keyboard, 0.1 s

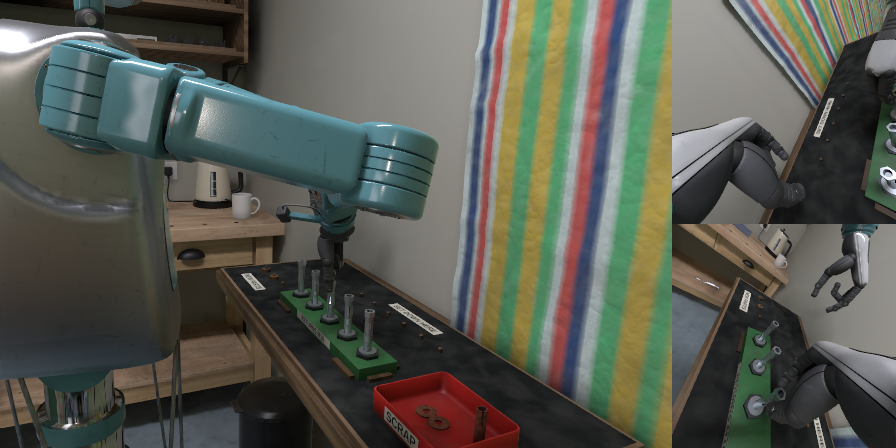R 2 308 914, 1 100 -1, 11 1 99, 13, tips 15 27 124, 16 66 126, 6 44 71. L -5 218 1143, 0 100 0, -100 0 9, 25, tips 15 -19 124, 15 -74 126, 6 -44 74. Base. Camera 422, 1 21 98, 100 -4 0

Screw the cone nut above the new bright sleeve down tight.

R> d1 q8 middle 0 1 1 L> x1
